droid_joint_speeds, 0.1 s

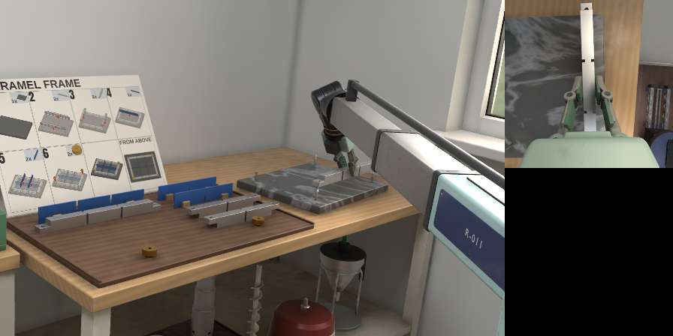R joints 32 94 219 256 -28 -73 -125, 856 -625 84, 6 -57 -82, -99 -11 0, 20. Torso joints 578. Base. Camera -156 777 521, 67 -70 -26, -70 -71 9

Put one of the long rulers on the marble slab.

[0.00, -0.01, -0.004, -0.004, 0.00, 0.01, 0.00, 1.00, 0.000, 0.000, 0.000, 0.00]
